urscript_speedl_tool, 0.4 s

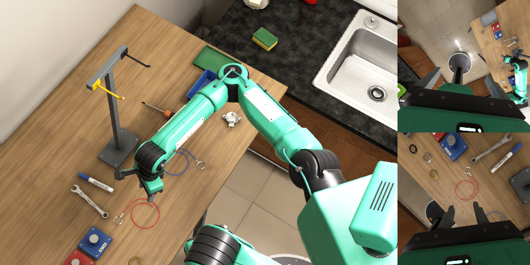R -61 1593 641, -7 99 -11, -48 6 88, 46. L 76 1042 233, 0 100 0, -33 0 94, 110. Camera 1781, 6 88 47, 100 -6 0

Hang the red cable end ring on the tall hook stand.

speedl(in_tool([0.128, 0.030, 0.196, -0.08, -0.17, -0.16]), a=5) # right
rq_move(148) # right
speedl(in_tool([0.001, -0.001, 0.000, 0.00, 0.00, 0.00]), a=5) # left
rq_move(0) # left
